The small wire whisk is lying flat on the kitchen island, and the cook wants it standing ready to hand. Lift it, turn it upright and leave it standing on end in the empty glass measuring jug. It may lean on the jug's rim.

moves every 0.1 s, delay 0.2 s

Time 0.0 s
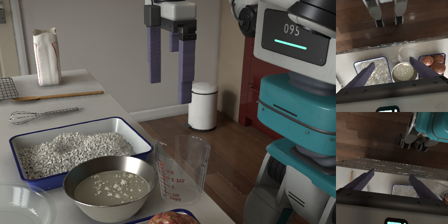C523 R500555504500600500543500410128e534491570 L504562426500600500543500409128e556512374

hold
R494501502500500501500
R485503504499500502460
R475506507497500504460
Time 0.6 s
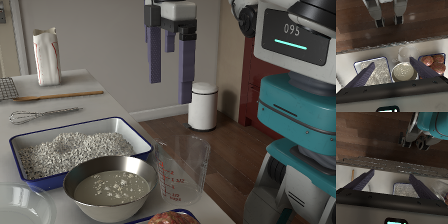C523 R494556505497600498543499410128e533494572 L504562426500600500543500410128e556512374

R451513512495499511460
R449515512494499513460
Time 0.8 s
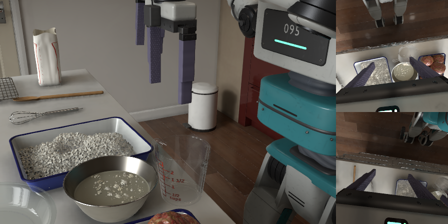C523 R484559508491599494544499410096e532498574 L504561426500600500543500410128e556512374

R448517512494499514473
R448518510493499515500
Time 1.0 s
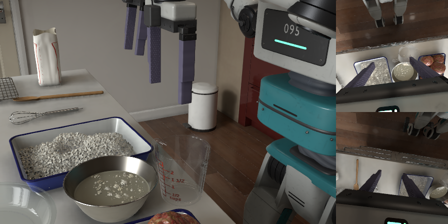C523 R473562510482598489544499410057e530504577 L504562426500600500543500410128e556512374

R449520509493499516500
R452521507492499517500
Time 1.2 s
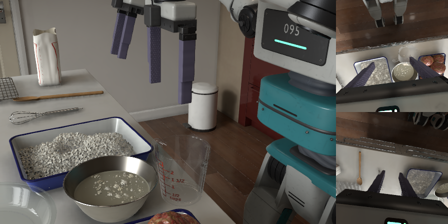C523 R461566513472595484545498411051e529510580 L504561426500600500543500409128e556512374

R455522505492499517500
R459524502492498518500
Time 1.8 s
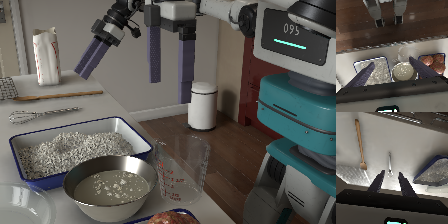C523 R434583515441574467549499413051e530537587 L504561426500600500543500410128e556512374

R486518495495500510500e504516501
R492511496497500506500e501504500
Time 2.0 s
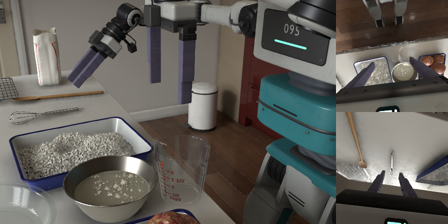C523 R430588514435566463550500413051e531545587 L504562426500600500543500410128e556512374

hold
hold
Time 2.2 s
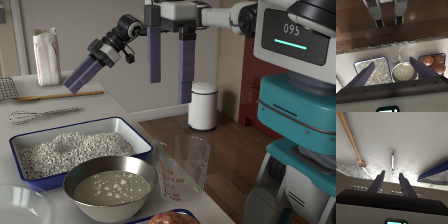C523 R428591513432562461550500413051e532546587 L504561426500600500543500410128e556512374

R499501500
R496505499e498515497
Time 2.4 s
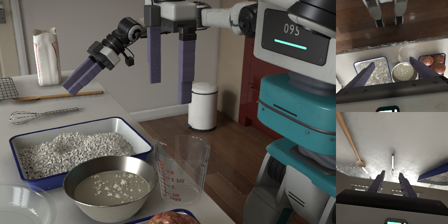C523 R428591513431562461550500413051e532546587 L504562426500600500543500409128e556512374

R492509497e495528493
R489516493e492532489
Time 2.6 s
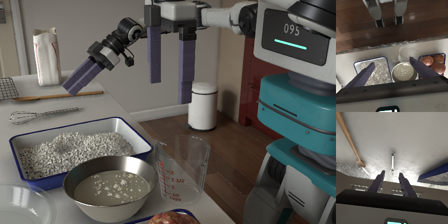C523 R427592513431562461549500413051e531548587 L504562426500600500543500409128e556512374

R485521492e491536485
R487523492
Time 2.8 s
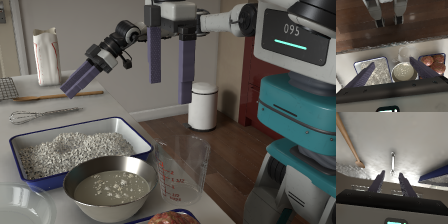C523 R424595511432562461550500413051e529555584 L504561426500600500543500409128e556512374

R491521495500501500500
R495517498
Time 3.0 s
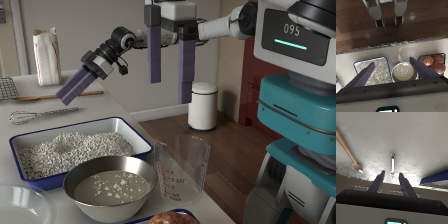C523 R421600509432562461550500413051e528563581 L504561426500600500543500409128e556512374

R498514499
R499509500
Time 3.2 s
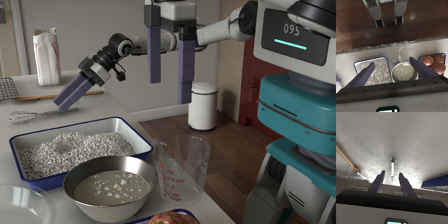C523 R420604509431562461549500413051e527566579 L504562426500600500543500409128e556512374

hold
hold
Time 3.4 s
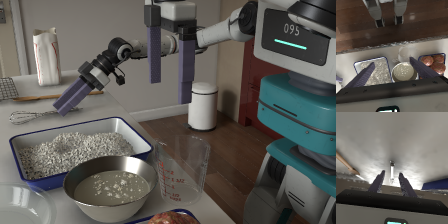C523 R420607509431562461549500413051e527567579 L504562426500600500543500409128e556512374

R500500500500500500460
R500500500500500500460
R500500500500500500460
hold
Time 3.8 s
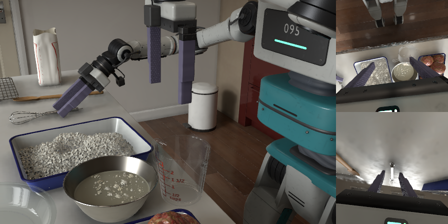C523 R420607509431562461549500413051e527567579 L504562426500600500543500410128e556512374

R500499500500500500460
R500499500500500500477
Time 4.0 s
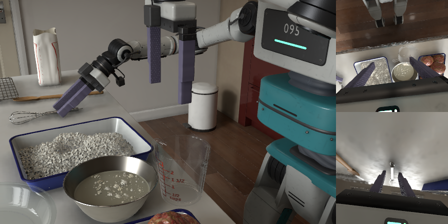C523 R420607509431562461549500413023e527567579 L504562426500600500543500410128e556512374

R500500500
hold
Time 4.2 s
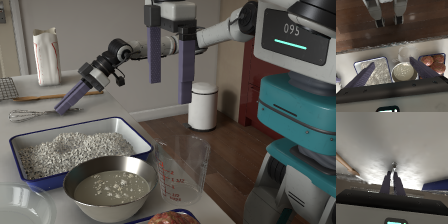C523 R420607509431562462549500413011e527567579 L504562426500600500543500410128e556512374

R500498500
R500491500
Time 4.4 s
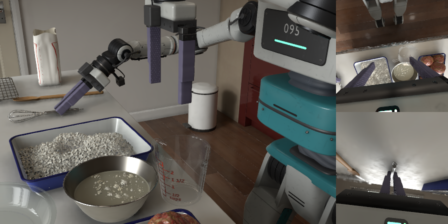C523 R420607509431562462549500413010e527567579 L504562426500600500543500409128e556512374

R500482500
R500474500
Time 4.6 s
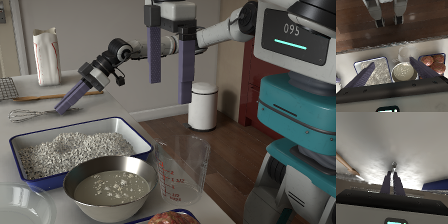C523 R420605509431562462549500413010e527566579 L504562426500600500543500409128e556512374

R500470500
R500473500
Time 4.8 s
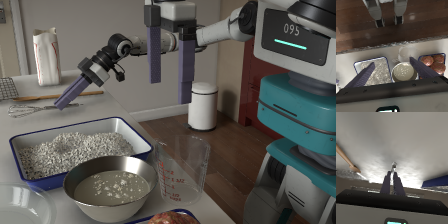C523 R420599509431561462549500413010e526564579 L504562426500600500543500410128e556512374

R500479500
R500489500
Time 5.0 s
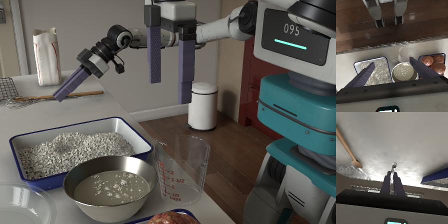C523 R420593509431562462549500413010e525561580 L504562426500600500543500410128e556512374

hold
hold
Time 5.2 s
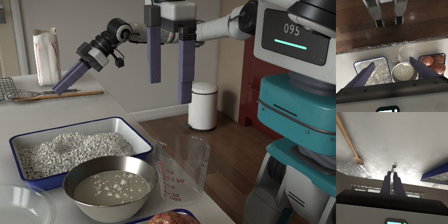C523 R420590509431562462549500413010e525560580 L504562426500600500543500409128e556512374

R502492497498502497500 L504500491
R505483493496505494500 L508500482
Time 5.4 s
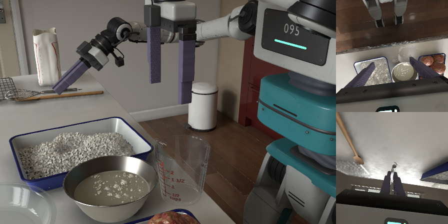C523 R420590509431562461549500413010e525560580 L504562426500600500543500409128e556512374

R510476487496508492500 L512500474e515499478
R515473482495510490500 L514500470e521493475
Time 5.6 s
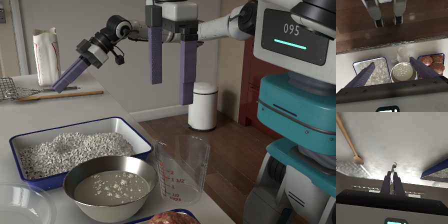C523 R421587507433564462546495411010e523560579 L506562422500600500542500409128e558513370

R520471478493511488500 L516500466e524494473
R523471474492511487500 L518500462e525500472
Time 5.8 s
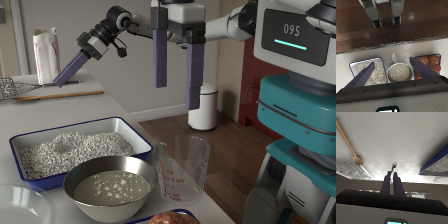C523 R424581503435567465538489408010e520562575 L509562415500600500543500410128e562511365

R527472470493511487500 L519500460
R529473467493511487500 L519500458
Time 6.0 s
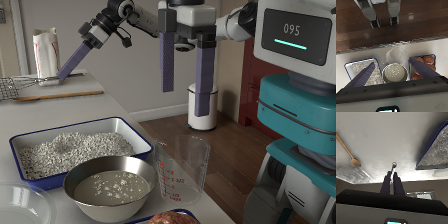C523 R429574498439571466528480406010e514562570 L513562407500600500543501409128e568511358

R531475466493511487500 L519500458
R533476465493511487500 L519500458
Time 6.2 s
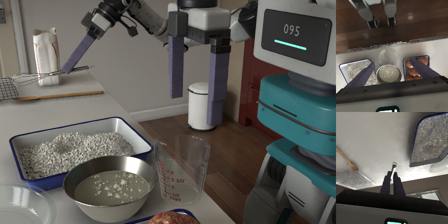C523 R436568491443576468518473405010e508562563 L517562398500600501542501409128e574513352

R534477464493511487500e477479470 L519500459e532499481
R534479462493511487500e481469477 L518500462e532494485
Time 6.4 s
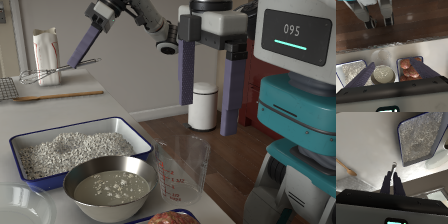C523 R443563483448579468506466406010e502560554 L522562388500600501542501409128e581515347

R534480463492511488500e484467479 L517499466e527499487
R534481462492511488500e487469478 L515500469
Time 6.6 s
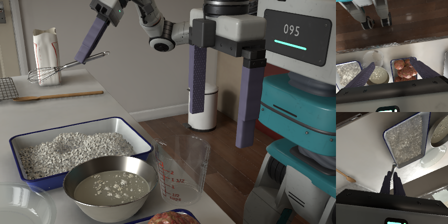C523 R451558474453583469495462408010e498553549 L526562380500600501542501409128e589514343

R535482461492511487500e489468477 L512500473
R535483461492511487500e492465478 L509500479e508503496
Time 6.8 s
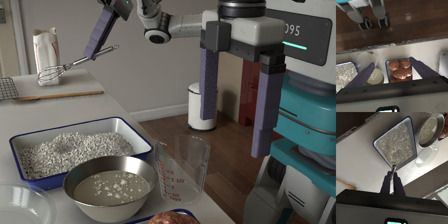C523 R459553466458585468483458411010e495546544 L529562373500600501542501409128e594515340

R535484461492511487500e495465479 L505500489e507502497
R535485461492511487500e498464480
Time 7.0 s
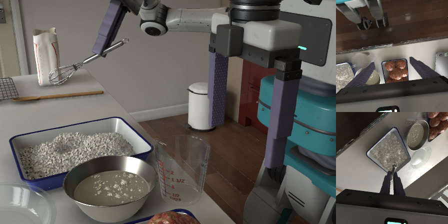C523 R467550457463587467471456415010e493538538 L531562368500600501542501409128e597516339

R535485461492511487500e500466481 L500500500
R534486462492512487500e501472480
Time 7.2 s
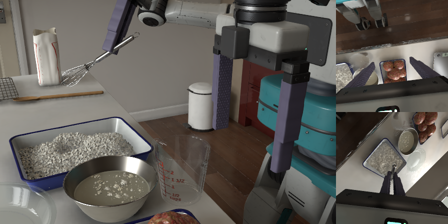C523 R475546449469589465459455421010e492530534 L532562367500600501542501409128e598516339

R533489463492512487500
R532490464492511487500
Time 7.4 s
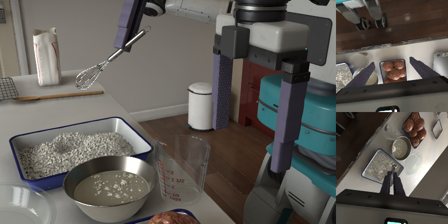C523 R482543440475589463448455428010e492523529 L532562367500600500542500409128e598516339

R530491466492511487500
R528492467492511487500
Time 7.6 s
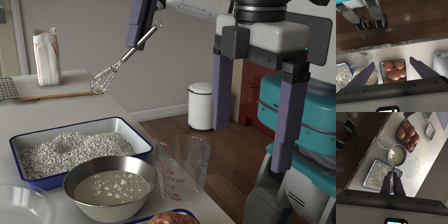C523 R490541432480590460437457435010e492521522 L532562367500600500542500409128e598516339

R527494469492511487500
R525495471492512487500
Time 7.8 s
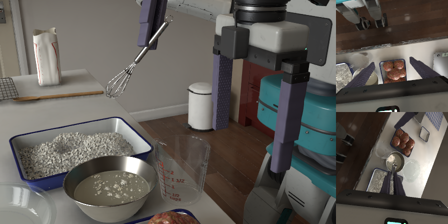C523 R496539425486589457427461443010e493520516 L532562367500600500543500409128e598516339

R522497474492511488500
R519498478493510489500
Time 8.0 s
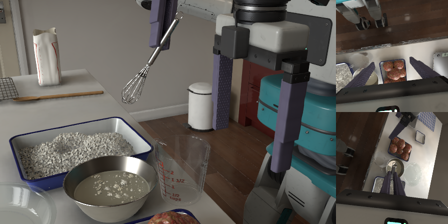C523 R502538419490588453419466453010e493519512 L532562367500600500543500409128e598516339

R514500483494508491500
R509501488496506493500
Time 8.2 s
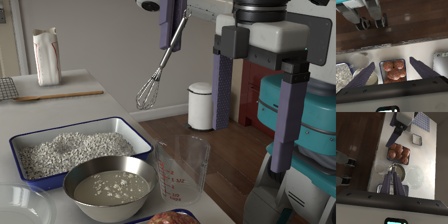C523 R507538414494586449413471461010e493520509 L532562367500600500543500409128e598516339

R505500494498503496500
R501499499499501499500
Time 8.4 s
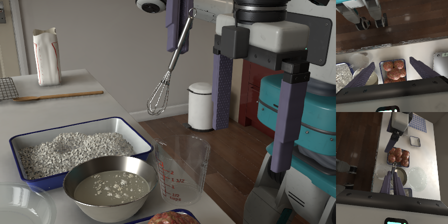C523 R509538411496584446409475466010e493521508 L532562367500600500543500409128e598516339

hold
hold
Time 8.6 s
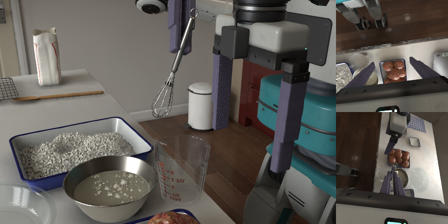C523 R509538410497584446409475467010e493521508 L532562367500600500543500409128e598516339

R503501496499502497500
R506502492497505494500
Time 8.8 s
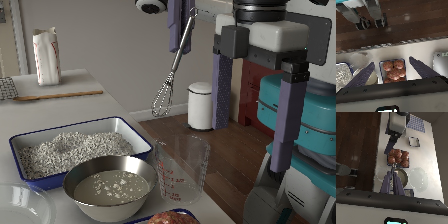C523 R509538411497584446409475467010e493521508 L532562367500600500543500409128e598516339

R507503491495508492500
R507504491494509490500
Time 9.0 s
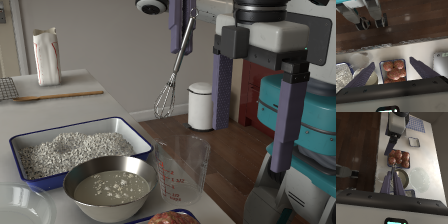C523 R510538409498583444407479471010e493522507 L532562367500600500543500409128e598516339

R504506493493510489500
R500509495493510488500
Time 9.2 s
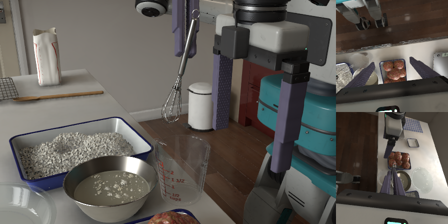C523 R512539407500580440403485479010e492524508 L532562367500600500543500409128e598516339

R494516499495509487500
R490524501497507485500
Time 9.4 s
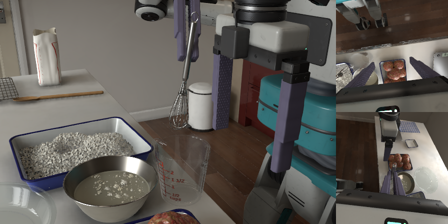C523 R512541405503577436401493488010e491528510 L532562367500600500543500409128e598516339

R487534501498504484500
R485541500500501483500
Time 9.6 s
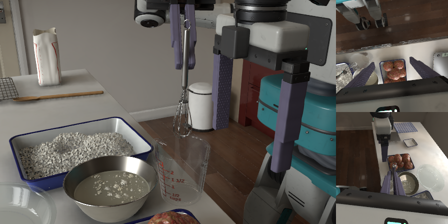C523 R510546406508575434400504493010e490534513 L532562367500600500543500409128e598516339

R485542499501500482500
R486539499501500483500
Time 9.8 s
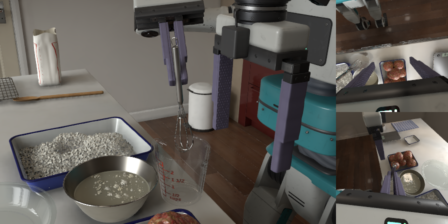C523 R507555406517573434402518494010e490543516 L532562367500600500543500409128e598516339

R488534500501500484500
R489529500501500484500
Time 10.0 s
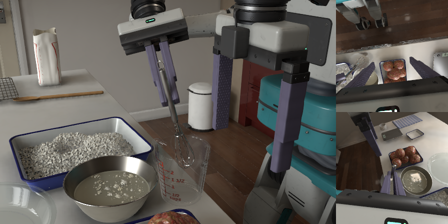C523 R504564405527571435405531494010e491550517 L532562367500600500543500409128e598516339

R491523499501500486500
R493518499501501490500
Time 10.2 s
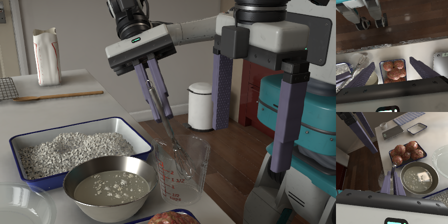C523 R501571405536567435410543495010e492555517 L532562367500600500543500409128e598516339

R495513500500501493500
R496509500500500495500
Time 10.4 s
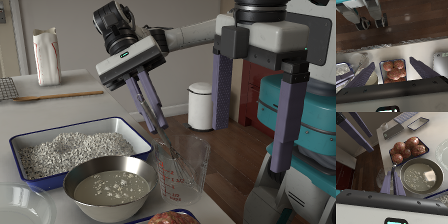C523 R499575405541564435414551495010e493558516 L532562367500600500543500409128e598516339

hold
R499501500500500499500
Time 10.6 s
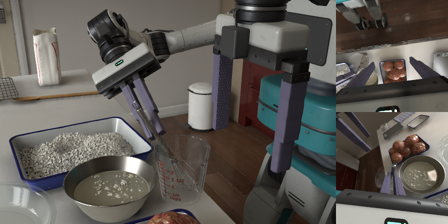C523 R498577405544562435416554495010e493560516 L532562367500600500543500409128e598516339

hold
hold
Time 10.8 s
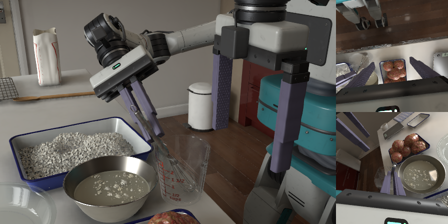C523 R498578405545562435417555495010e493560515 L532562367500600500543500409128e598516339

R500500500500500500540
hold
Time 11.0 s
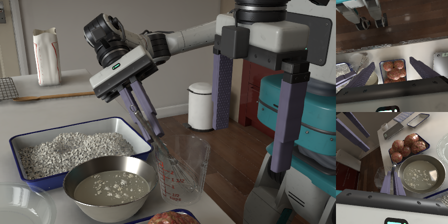C523 R498578405545562435417555495010e493560516 L532562367500600500543500409128e598516339

hold
hold
hold
